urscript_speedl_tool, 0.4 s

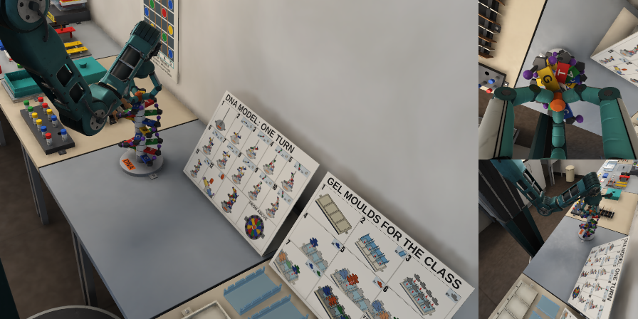R -234 773 1259, 1 100 2, 56 1 -83, 17, tips 0 -17 135, 14 8 135, -15 8 135. Base. Camera 1016, 5 61 79, 100 -8 0

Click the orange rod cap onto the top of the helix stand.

speedl(in_tool([0.003, 0.000, -0.019, 0.00, 0.00, 0.00]), a=5)
rq_move(249)
set_thumb([0.000, -0.006, 0.002])
set_index([0.010, 0.006, 0.006])
set_middle([-0.008, 0.005, 0.003])
set_base([0.000, 0.000, 0.000])
